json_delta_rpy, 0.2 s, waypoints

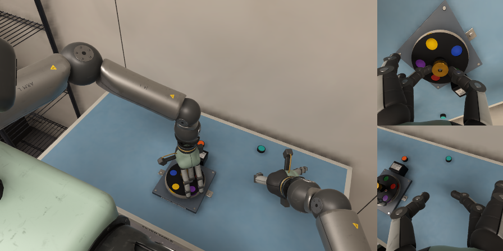R 566 -345 164, 60 31 -73, 46 -89 -1, 44, tips 0 -32 145, 23 102 130, 0 30 147, -23 102 129. L 514 -83 70, 0 -1 -100, 70 72 -1, 28, tips 0 24 145, 23 -83 142, 0 -22 146, -23 -82 143. Base. Camera 13 -297 929, 61 26 -75, 43 -90 4

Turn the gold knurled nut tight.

{"right": {"position": {"x": -0.5, "y": 0.2, "z": 0.0}, "rotation": {"roll": -0.1, "pitch": -0.3, "yaw": -0.1}, "thumb": {"thumb_x": 0.0, "thumb_y": 0.1, "thumb_z": 0.1}, "index": {"index_x": 0.0, "index_y": 0.6, "index_z": -0.6}, "middle": {"middle_x": 0.0, "middle_y": -0.1, "middle_z": 0.1}, "ring": {"ring_x": 0.0, "ring_y": 0.6, "ring_z": -0.6}}, "left": {"position": {"x": -0.4, "y": 1.2, "z": -0.1}, "rotation": {"roll": 0.5, "pitch": 0.1, "yaw": -27.0}, "grip": 0.11, "thumb": {"thumb_x": 0.0, "thumb_y": -9.8, "thumb_z": -3.0}, "index": {"index_x": 0.0, "index_y": 6.0, "index_z": 3.0}, "middle": {"middle_x": 0.0, "middle_y": 13.7, "middle_z": -4.9}, "ring": {"ring_x": 0.0, "ring_y": 4.0, "ring_z": 2.0}}, "base": {"forward": -0.1, "left": 0.2, "turn_left": 0.0}}
